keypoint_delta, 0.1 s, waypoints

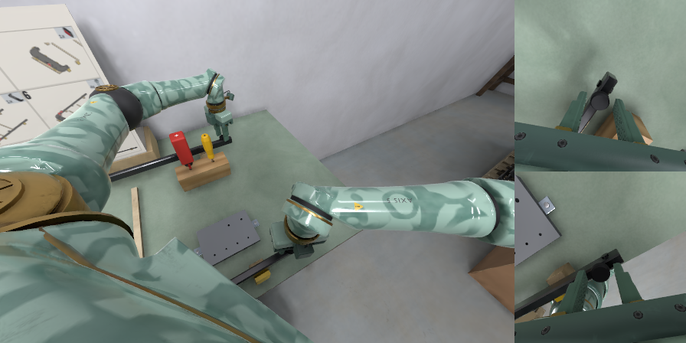R 85 457 132, 0 100 0, 99 0 17, 40. L -147 455 579, 0 100 0, 72 0 -69, 40. Base. Head 32 50. Camera 551, 0 77 64, 100 0 0

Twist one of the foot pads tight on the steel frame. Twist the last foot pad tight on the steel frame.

R500500500531500458469500543 L499501500518499551486499450 B500500500 E495502
